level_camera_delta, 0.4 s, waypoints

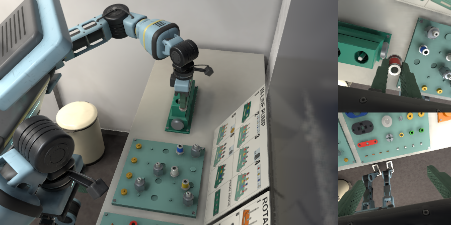R -198 604 346, 0 100 0, -17 0 -99, 110. L 43 814 907, 1 100 -1, -16 -1 -99, 21. Base. Camera 982, -1 69 72, 100 1 0

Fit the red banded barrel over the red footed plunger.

R500500500 L513491646500500500479 B500500500
